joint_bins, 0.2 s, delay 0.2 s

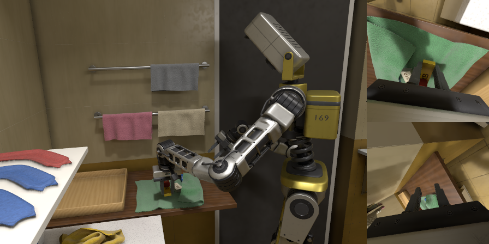R joints -6 5 -23 129 -8 -77 -75, 413 -110 94, 69 11 -71, -70 -11 -70, 34. L joints 36 43 -39 88 60 -83 -28, 488 261 46, 13 -19 -97, 82 58 -1, 29. Torso joints 487. Base. Camera -9 1129 571, 42 -88 -23, -91 -42 -3

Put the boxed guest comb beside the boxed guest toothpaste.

128 128 128 128 128 128 128 79 127 127 128 125 127 130 126 54 128 128 128 128
